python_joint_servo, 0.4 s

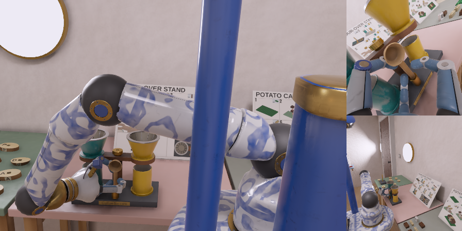R joints -90 70 -11 81 -50 91 -59, 317 363 82, 77 -61 -17, -42 -29 -86, 30, tips 0 -23 132, 20 12 133, -20 11 132. Torso joints 542. Base. Camera -491 204 537, 95 1 -30, 2 -100 5
arm.servo_j([-1.574, 1.219, -0.188, 1.413, -0.874, 1.581, -1.023])
arm.gripper.move(0.030)
arm.move_thumb(0.000, -0.023, 0.132)
arm.move_index(0.020, 0.012, 0.133)
arm.move_middle(-0.020, 0.011, 0.132)
torso.move(0.542)
base.move(0.000, 0.000, 0.000)

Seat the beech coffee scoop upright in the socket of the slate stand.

arm.servo_j([-1.579, 1.221, -0.185, 1.400, -0.871, 1.591, -1.028])
arm.gripper.move(0.032)
arm.move_thumb(0.000, -0.025, 0.133)
arm.move_index(0.022, 0.012, 0.133)
arm.move_middle(-0.020, 0.012, 0.133)
